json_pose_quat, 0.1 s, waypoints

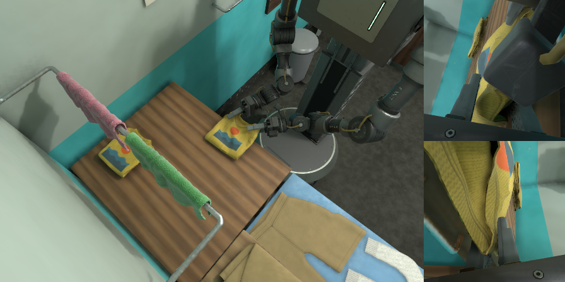R 436 -195 770, 94 -27 -19, 20 2 98, 9. L 428 -81 787, 77 -62 -16, -21 -2 -98, 36. Base. Camera 957 272 1882, -30 -35 -89, -73 68 -2
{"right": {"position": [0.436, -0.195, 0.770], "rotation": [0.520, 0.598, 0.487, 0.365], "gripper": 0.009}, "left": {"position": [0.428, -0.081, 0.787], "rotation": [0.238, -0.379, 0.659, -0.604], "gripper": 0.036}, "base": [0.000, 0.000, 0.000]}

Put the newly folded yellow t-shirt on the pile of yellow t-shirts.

{"right": {"position": [0.437, -0.196, 0.769], "rotation": [0.518, 0.604, 0.486, 0.362], "gripper": 0.004}, "left": {"position": [0.429, -0.081, 0.783], "rotation": [0.241, -0.379, 0.657, -0.605], "gripper": 0.000}}
